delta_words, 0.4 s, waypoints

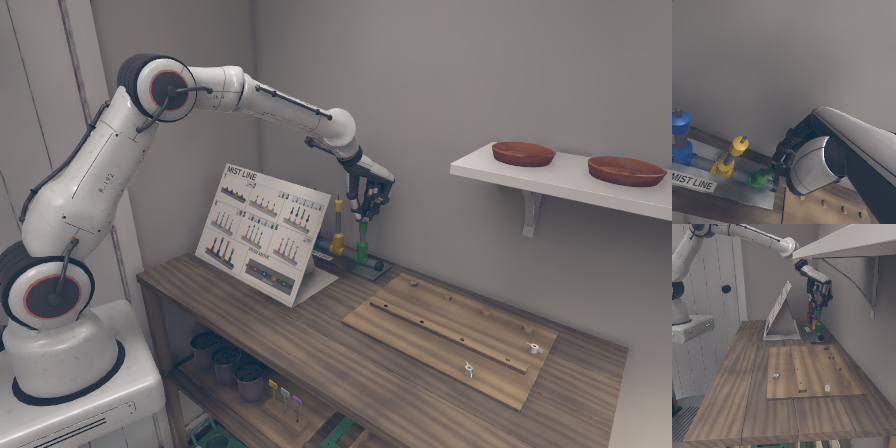R 85 464 1092, 0 100 0, 76 0 65, 5, tips 22 52 177, 33 77 177, 9 79 178, -14 61 80, -31 60 72. Base. Camera 639, 1 41 91, 100 -2 0

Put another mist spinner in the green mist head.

R right 0 open 5t500497500i500502500m500503500r500500500l501500500 B500500500
